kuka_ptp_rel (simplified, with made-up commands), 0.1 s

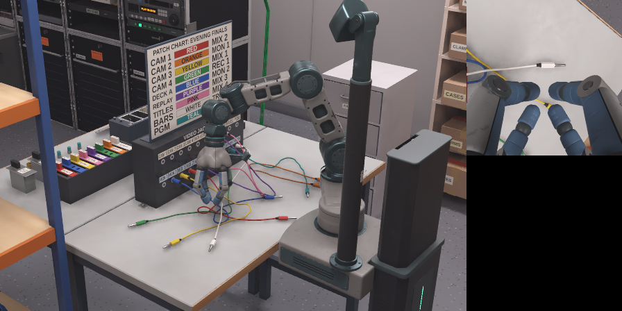R joints 53 -96 19 96 -30 58 -7, 381 216 990, -14 23 -96, 25 95 19, 22, tips 0 -21 157, 21 0 158, 0 20 157, -21 0 157. Torso joints 577. Base. Camera -863 1605 2016, 58 -69 -43, -77 -64 0

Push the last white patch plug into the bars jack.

PTP_REL {A1 -0.36, A2 -0.05, A3 0.28, A4 -0.18, A5 0.30, A6 0.10, A7 -0.48}
GRIP(21.6)
